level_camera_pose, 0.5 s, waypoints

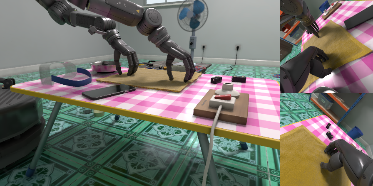R 143 145 698, 4 100 8, 96 -2 -28, 37, tips 15 20 125, 21 72 125, 4 72 125, -13 72 122, -28 75 109. L -65 146 808, 0 100 0, -87 0 49, 31, tips 15 -25 124, 21 -70 125, 4 -70 125, -12 -70 122, -28 -73 109. Camera 492, 0 28 96, 100 1 0
R536536424504600508596498472037t500500500i500500500m500500500r500500500l500500500 L484536452500600500413500549031t500500500i500500500m500500500r500500500l500500500

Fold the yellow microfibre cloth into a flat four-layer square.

R535537424504600508596499472022t500505500i500490500m500491500r500490500l501490500 L483537452500600500413500549014t500493500i500510500m500509500r500510500l500511500
